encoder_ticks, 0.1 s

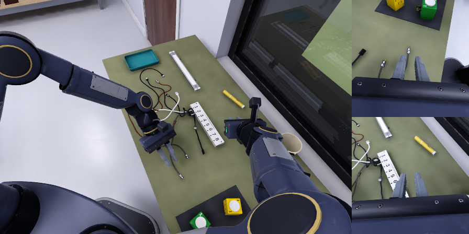R joints 42 29 14 100 47 18 77, 565 -384 145, 69 23 -69, 36 -93 5, 17. L joints -26 69 7 82 34 45 65, 381 -217 65, -38 -63 -68, -86 51 0, 18. Torso joints 522. Camera 164 -292 702, 52 16 -84, 33 -94 3
2521,2379,2209,3182,2582,2258,2923,17,1751,2830,2129,2979,2436,2557,2788,18,522

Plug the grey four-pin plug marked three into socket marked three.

2562,2359,2238,3201,2642,2234,2923,17,1740,2874,2130,2943,2434,2555,2785,18,522
